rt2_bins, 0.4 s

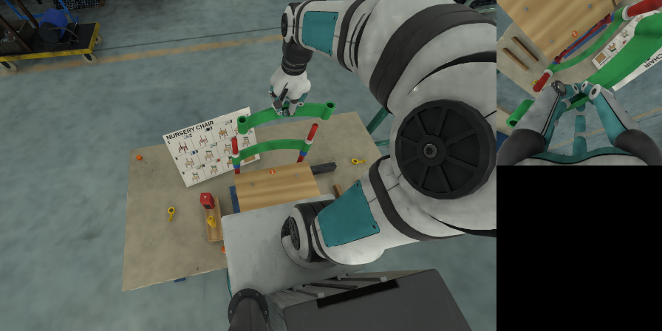R 424 -30 539, 0 -1 -100, 100 0 0, 17, tips 0 -8 146, 8 -2 149, 10 18 146, -10 18 146, -8 -2 147. Base. Head -12 62. Camera 4 174 1033, 46 -10 -88, -21 -98 0

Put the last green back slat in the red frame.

0 118 150 131 128 128 128 252 128 128 128 128 128 128 128 128 128 128 128 128 128 128 128 128 128 128 128 128
